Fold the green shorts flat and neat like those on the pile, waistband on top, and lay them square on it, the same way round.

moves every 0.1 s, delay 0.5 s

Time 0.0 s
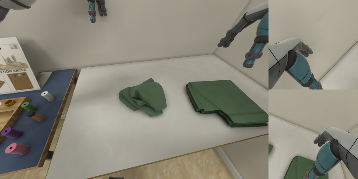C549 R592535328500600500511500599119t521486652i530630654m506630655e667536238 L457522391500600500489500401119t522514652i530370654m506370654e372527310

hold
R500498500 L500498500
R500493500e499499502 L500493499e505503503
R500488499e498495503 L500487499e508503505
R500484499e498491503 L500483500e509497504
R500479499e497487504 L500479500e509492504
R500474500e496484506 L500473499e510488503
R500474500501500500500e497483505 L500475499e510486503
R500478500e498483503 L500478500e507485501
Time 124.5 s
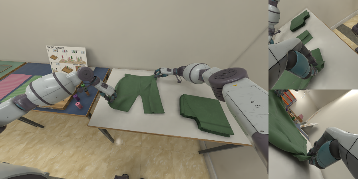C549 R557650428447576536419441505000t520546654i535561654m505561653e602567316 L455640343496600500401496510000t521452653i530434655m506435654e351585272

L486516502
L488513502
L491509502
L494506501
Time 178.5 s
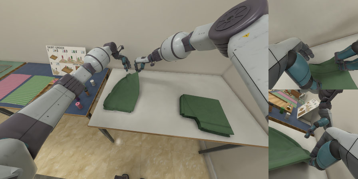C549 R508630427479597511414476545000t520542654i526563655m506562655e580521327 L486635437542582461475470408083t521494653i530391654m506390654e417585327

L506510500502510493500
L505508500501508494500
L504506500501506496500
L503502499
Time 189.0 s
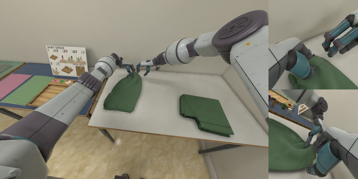C549 R519638426479597511414476545051t522522653i530594655m506593655e586526326 L499651433546574452442485420000t522450652i530430655m506432653e440585331

R512486497501505501500t500491500i500508500m500509500
R516480495502507502500t500489500i500510500m500510500
R521476492502509503500t500489500i500511500m500511500
R523474490502511503500t500489500i500511500m500511500
R524474487502513503500t500492500i500508500m500508500
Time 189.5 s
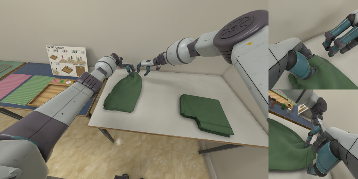C549 R521637426478597512415475547054t522521653i530595655m506595655e588525325 L499652433546574452442485420000t522450652i530430655m506432653e440585331

R523474485502514503500
R522476484503514503500
R521478484503514503500
R520483484502515503500
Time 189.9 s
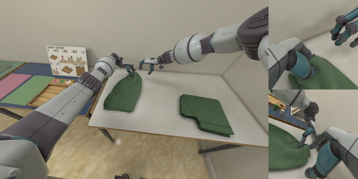C549 R529627423477596518423471557081t521507653i530609655m506609655e602517319 L499651433546574452442485420000t522450652i530430655m506432653e440585331

R519486485502515502500e547533466
R519491486499514500500e537531471 Le497499500
R520494487495513499500e522511480
R517496489494512498500
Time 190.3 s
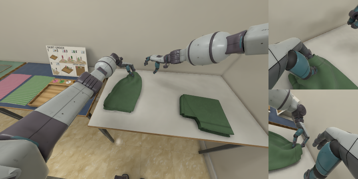C549 R539616417478594527439466571090t521503653i530613655m506613655e623515306 L499651433546574452442485420000t522450652i530430655m506432653e440585331

R516496490493512497500
R516497490492513497500
R517497491492513497500
R516499490492513497500
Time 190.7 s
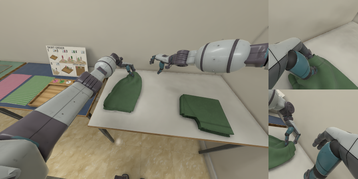C549 R548611410484594529456467584090t521503653i530613655m506613655e638524294 L498652433546574452442484420000t522450652i530430655m506432653e439584331

R515498491493513497500
R513498492493512498500
R511498494494510498500
R507499497496507498500
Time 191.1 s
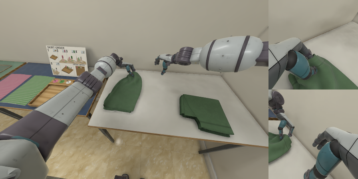C549 R556610406492598520473478594090t521503653i530613655m506613655e641520291 L499652433547574452442485420000t522450652i530430655m506432653e440584331

R504500498497504498500
hold
hold
R500500500500500500500
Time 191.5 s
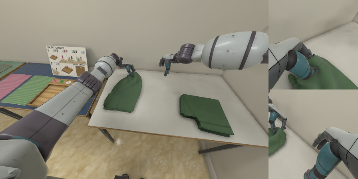C549 R563610402497599511489488599090t521503653i530613655m506613655e641517290 L499652433547574452442485420000t522450652i530430655m506432653e440584331

hold
hold
L500498500501500501500
L500496499501499502500
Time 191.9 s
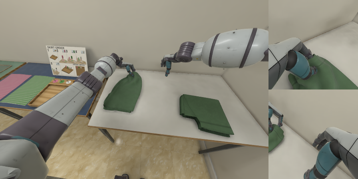C549 R564610401499600509493491599090t521503653i530613655m506613655e640516291 L499652433546574452442485420000t522450652i530430655m506432653e440584331

L499493497502497505500
L499489495503495507500
L499486493504494508500
L499484491505494508500
L500483490505494508500
L500482489505494508500
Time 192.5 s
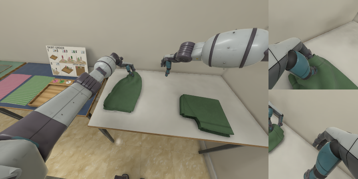C549 R564610401499600509493491599090t521503653i530613655m506613655e640516291 L498651433545576453443484419000t522450652i530430655m506432653e434588329

L499481488505494508500
L498480487505494507500
R500500500 L498480485505494507500t503479492
L498482484505495507500
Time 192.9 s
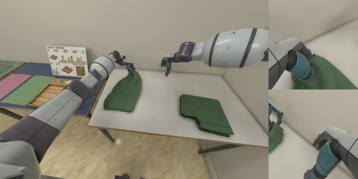C549 R564610401499600509493491599090t521503653i530613655m506613655e640516291 L498645430538584462453483413000t522450652i530430655m506432653e418593323

L499482484505495507500
L499483484505495507500
L498483483505495506500e484493497
L498484482504495506500
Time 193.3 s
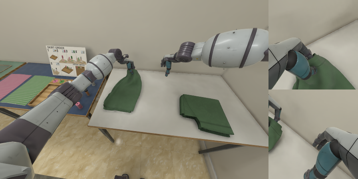C549 R564610401499600509493491599090t521503653i530613655m506613655e640516291 L497637425531591473464485408000t522450652i530430655m506432653e407593319

L498485482504496506500
L499485482504497505500
L499486481504496505500
L499487481504496505500
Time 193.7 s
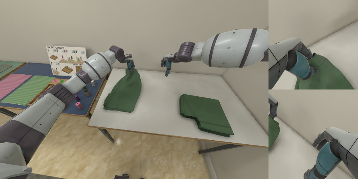C549 R564610401499600509493491599090t521503653i530613655m506613655e640516291 L496629418522596483473490404000t521450652i530430655m506432654e399592316

L499489482504497505500
L499491485503497505500
L499494489502498504500
L500496493
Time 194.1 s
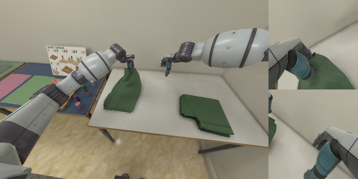C549 R564610401499600509493491599090t521503653i530613655m506613655e640516291 L495623410515598492480495402000t521450652i530430655m506432654e394590315

L500498497
hold
hold
hold
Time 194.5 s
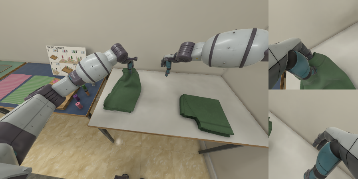C549 R564610401499600509493491599090t521503653i530613655m506613655e640516291 L494618403509600498486500401000t521450652i530430655m506432654e392590314

hold
hold
hold
B498500500
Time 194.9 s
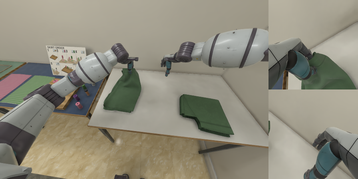C549 R564610401499600509493491599090t521503653i530613655m506613655e640516291 L494618402508600499486500401000t521450652i530430655m506432654e392589313

B491500500
B478500500
L500497497501500500500 B464500500
B452500500
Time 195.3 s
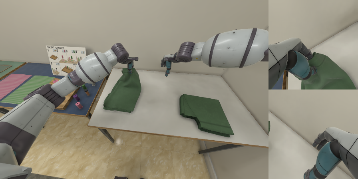C549 R564610401499600509493491599090t521503653i530613655m506613655e640516291 L494618402507600499486500401000t521450652i530430655m506432654e392589313

B444500500
B440500500
B439500500
B442500500
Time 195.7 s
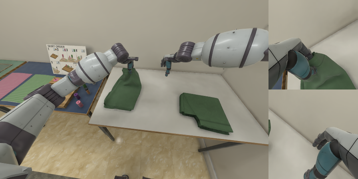C550 R564611400499600508493492599090t521503653i530613655m506613655e640516289 L494618401507600498486499401000t521450652i530430655m506432654e392589311

B449500500
B458500500
B470500500
B483500500
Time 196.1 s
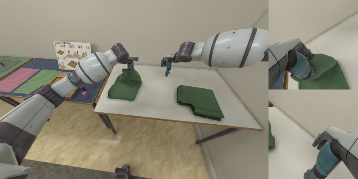C549 R564609401499600509493491599090t521503653i530613655m506613655e640516291 L494617402507600499486500401000t521450652i530430655m506432654e392590314

hold
hold
hold
hold
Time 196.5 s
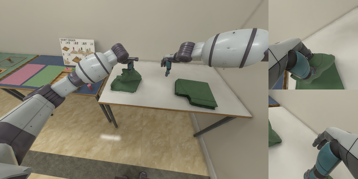C549 R564609401499600509493491599090t521503653i530613655m506613655e640516292 L494617403507600500486501401000t521450652i530430655m506432654e392590315

hold
hold
hold
hold
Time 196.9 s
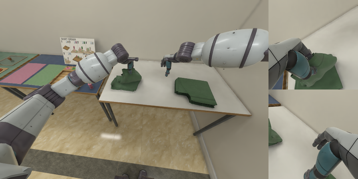C549 R564610401499600509493491599090t521503653i530613655m506613655e640516290 L494618402507600499486500401000t521450652i530430655m506432654e392589313

hold
hold
hold
hold
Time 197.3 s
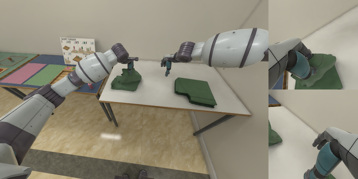C549 R564609401499600509493491599090t521503653i530613655m506613655e640516291 L494617402507600499486500401000t521450652i530430655m506432654e392590314

hold
hold
L500502498501500500500
L500503496503500500500
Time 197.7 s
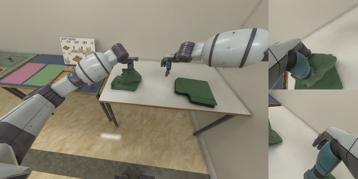C549 R564610401499600509493491599090t521503653i530613655m506613655e640516291 L494617402507600499486500401000t521450652i530430655m506432654e392590313

L499506493506499500500
L498508490509498500500
L498512487511498500500
L498514486512499500500
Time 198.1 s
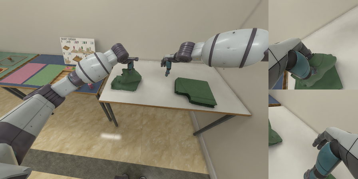C549 R564610401499600509493491599090t521503653i530613655m506613655e640516291 L494618402507600500486501401000t521450652i530430655m506432654e391590313

L498515486513499500500
L498515486513498500500
L499515486513498500500m500508497
L499516487513499500500e492514481
